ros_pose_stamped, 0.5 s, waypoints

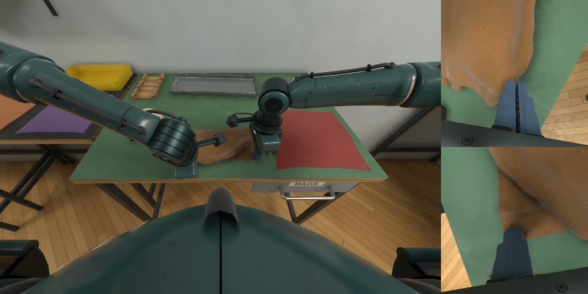R 403 -114 833, 0 0 -100, 99 10 0, 0. L 373 82 845, 43 0 -90, -90 -10 -43, 1. Base. Head 0 50. Camera 106 0 1228, 64 0 -77, 0 -100 0
right_pose: {position: {x: 0.4033, y: -0.1136, z: 0.8333}, orientation: {x: 0.669, y: 0.743, z: -0.001, w: 0.002}}
right_gripper: {position: 0.0000}
left_pose: {position: {x: 0.3727, y: 0.0817, z: 0.8454}, orientation: {x: -0.723, y: 0.655, z: -0.161, w: 0.149}}
left_gripper: {position: 0.0014}
base: {forward: 0.0000, left: 0.0000, turn_left: 0.000}
head: {pan: 0.001, tilt: 0.872}

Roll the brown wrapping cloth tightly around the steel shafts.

right_pose: {position: {x: 0.4024, y: -0.1140, z: 0.8313}, orientation: {x: 0.669, y: 0.743, z: -0.003, w: 0.001}}
right_gripper: {position: 0.0003}
left_pose: {position: {x: 0.3728, y: 0.0817, z: 0.8454}, orientation: {x: -0.724, y: 0.655, z: -0.161, w: 0.149}}
left_gripper: {position: 0.0000}
head: {pan: 0.003, tilt: 0.872}
